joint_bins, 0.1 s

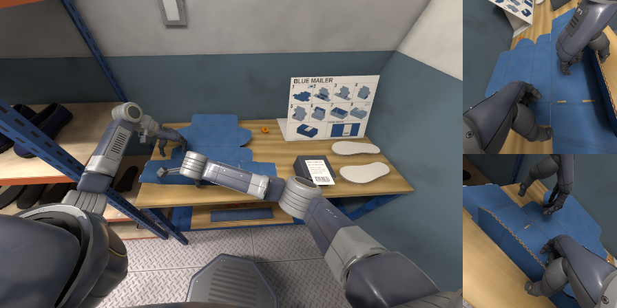R joints -21 58 -69 71 23 -80 62, 428 211 19, -6 -2 -100, 92 38 -6, 47, tips 19 4 124, 14 87 125, 6 43 74, -10 40 66, -21 39 60. L joints 60 56 -57 76 70 -89 -49, 509 343 62, -8 11 -99, -61 78 14, 69, tips 15 -5 124, 21 -89 126, 4 -89 125, -12 -89 122, -27 -91 109. Torso joints 532. Base. Camera 105 13 589, 63 11 -77, 17 -99 0

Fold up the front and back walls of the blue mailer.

128 128 128 128 128 128 128 134 128 128 128 128 130 128 128 128 128 128 128 128 128 128 128 120 133 131 118 122 133 146 183 128 128 128 128 128 128 128 128 128 128 128 128 128 128 128 128 128 128 128
